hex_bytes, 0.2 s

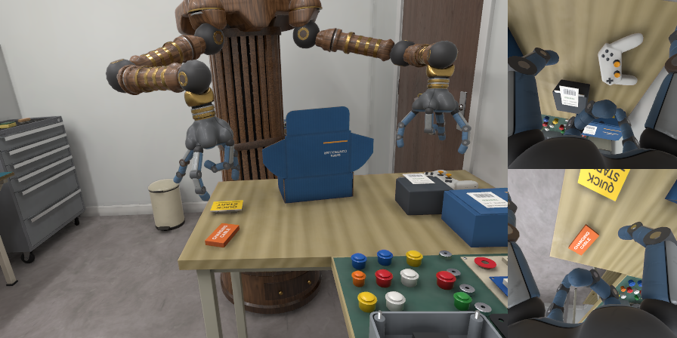R -112 297 817, 13 99 -5, 89 -14 -44, 102, tips 0 -148 155, 75 0 179, 0 -26 113, -74 0 179. L 552 293 1027, -11 99 -13, 66 17 73, 104, tips 0 149 154, 90 0 179, 0 26 113, -90 0 179. Base. Camera 440, -2 31 95, 100 8 0

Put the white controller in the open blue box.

6CF83780581082B72C7AD80080080080080080080080080080080080078285B7F07FF8589AA781800800800800800800800800800800800800800800800
